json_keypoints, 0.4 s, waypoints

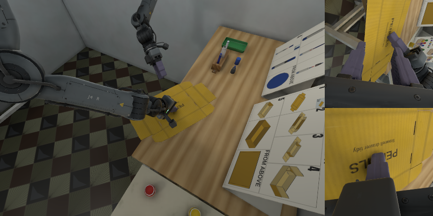R 357 -87 815, 18 60 -78, 25 74 62, 0. L 226 27 873, 69 -43 -57, 49 -30 82, 45. Base. Camera 530 -448 1445, -30 45 -84, 86 50 -4
{"right": {"points": [335.8, -159.3, 908.9, 354.5, -94.8, 809.0, 359.4, -80.0, 821.5]}, "left": {"points": [142.9, 79.0, 941.3, 242.0, 17.1, 899.0, 210.5, 36.6, 846.1]}, "base": [0.0, 0.0, 0.000]}

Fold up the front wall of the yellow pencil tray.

{"right": {"points": [363.0, -159.0, 907.2, 381.7, -95.2, 806.8, 386.6, -80.3, 819.2]}, "left": {"points": [145.7, 80.3, 942.0, 244.8, 18.3, 899.6, 213.4, 37.9, 846.7]}, "base": [0.6, 0.1, 0.001]}
